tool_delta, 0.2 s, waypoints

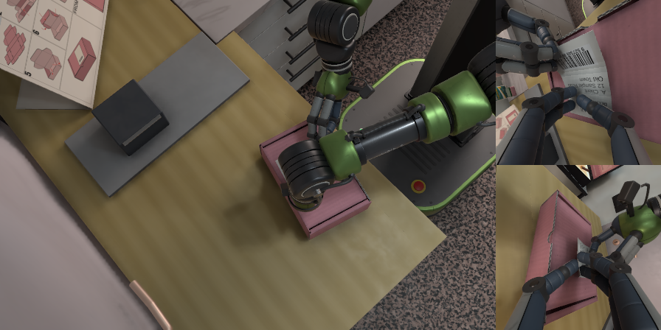R 60 1017 380, -25 45 -86, -47 -83 -30, 0, tips 0 -6 144, 12 7 146, -12 7 146. L 8 1031 328, -10 80 59, 12 60 -79, 0, tips 0 6 143, 12 -11 147, -12 -11 146. Base. Camera 1996, -8 95 31, 100 9 0

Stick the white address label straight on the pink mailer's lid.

R500501500499500500500t500499500i500501500m500501500 L502504508500501500531t500532507i500500500m500500500 B500500500
